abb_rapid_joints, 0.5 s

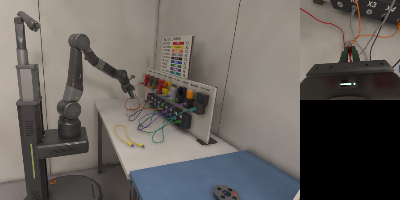R joints -26 18 101 -5 28 8, 542 157 954, 52 21 -83, 38 -93 0, 12. Torso joints 346. Base. Camera 71 -1287 1328, 39 89 -25, 92 -38 7
MoveAbsJ [-26.3,17.6,101.0,-4.8,27.7,7.9], vmax, fine, tool0;
g_MoveTo 12.2;
Set_torso [345.6];
Set_base [0.0,0.0,0.0];

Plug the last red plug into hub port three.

MoveAbsJ [-21.5,34.5,88.3,-25.4,26.9,40.2], vmax, fine, tool0;
g_MoveTo 0.0;
